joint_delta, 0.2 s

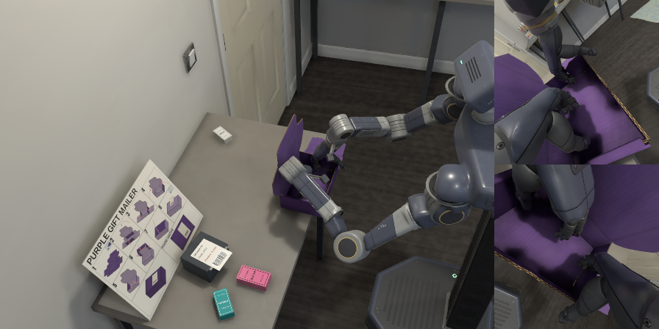R joints 13 45 -51 92 20 -111 40, 472 -85 906, -35 -12 -93, 94 -5 -34, 96, tips 15 -9 124, 20 104 124, 4 104 125, -13 104 121, -29 102 104. L joints 21 57 -56 69 72 -83 -56, 538 44 911, 5 6 -100, -2 100 6, 60, tips 15 -9 125, 21 -84 126, 4 -84 125, -12 -84 121, -28 -87 109. Torso joints 588. Base. Camera 172 1191 2377, 30 -60 -74, -93 -35 -9

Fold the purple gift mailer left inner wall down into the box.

R492503496473507493494500t500499500i501507497m492497500r507498500l500500500 L499477485475491532471499t500500500i500499500m500500500r500500500l500500500 T498 B500500500
